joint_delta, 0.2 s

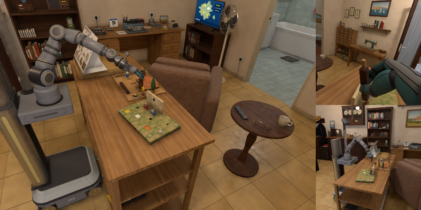R joints -42 38 -68 103 -17 10 101, 591 -197 214, 61 -10 -78, 14 -96 23, 12, tips 12 28 105, 18 52 106, 4 53 106. Torso joints 508. Base. Camera 191 -1170 752, 39 72 -58, 89 -45 4

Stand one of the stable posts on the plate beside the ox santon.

R568604532518526392515488t501507498i500496499m500497499 B500500500
